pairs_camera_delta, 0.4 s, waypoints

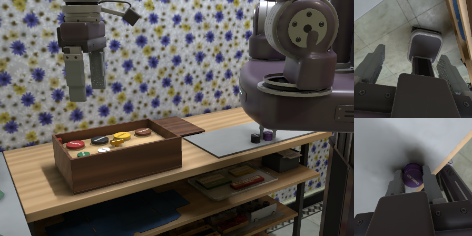R 340 57 1342, 1 96 29, 97 7 -25, 34. L -167 -56 683, 1 96 29, 15 -29 95, 94. Camera 484, -1 -96 -29

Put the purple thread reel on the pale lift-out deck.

R: position x=-18 y=-34 z=-13 rotation rx=+0.0 ry=-1.9 rz=-0.6 grip=-13 | L: position x=+0 y=+0 z=+0 rotation rx=+0.0 ry=-0.1 rz=-0.1
